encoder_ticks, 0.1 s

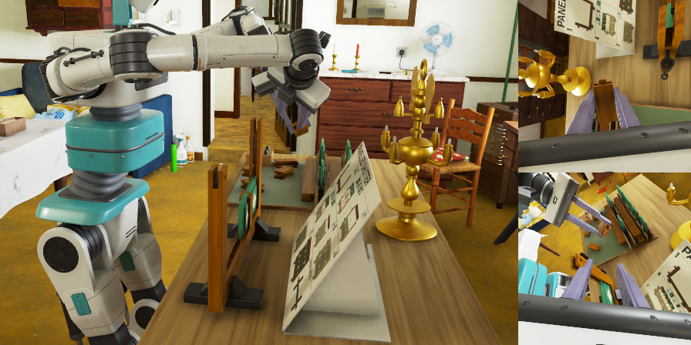R joints 107 37 -104 65 -25 81 -39, 526 -99 314, -19 76 -62, 82 -22 -52, 47. L joints 118 40 -108 116 -98 58 3, 517 83 253, 50 -27 -82, -86 -28 -43, 35. Torso joints 386. Base. Camera 725 -1309 546, -21 93 -29, 97 23 3
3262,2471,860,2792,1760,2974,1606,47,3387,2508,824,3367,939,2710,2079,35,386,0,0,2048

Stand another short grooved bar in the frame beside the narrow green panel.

3265,2400,870,2706,1807,2988,1691,47,3415,2455,838,3370,872,2705,2235,25,386,0,0,2048
